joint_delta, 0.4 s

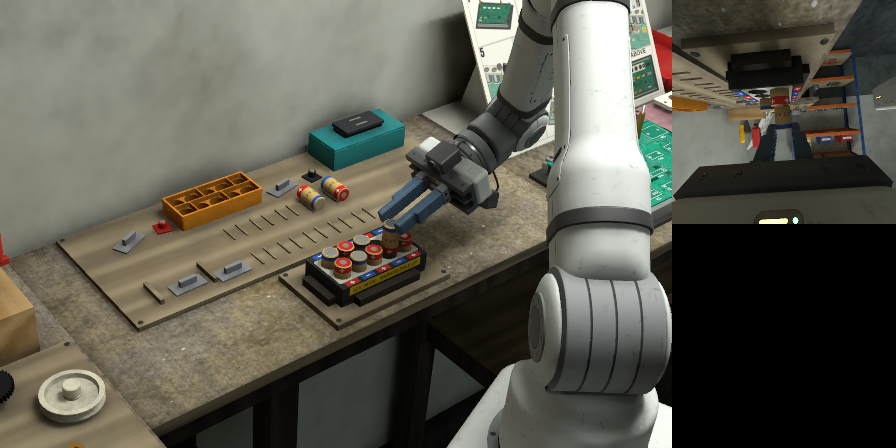R joints 59 44 109 47 85 20, 392 -243 86, 33 86 -38, -93 36 0, 21. Torso joints 463. Camera -92 792 848, 40 -72 -56, -86 -51 5

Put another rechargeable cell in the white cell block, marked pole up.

R500509498501495495490
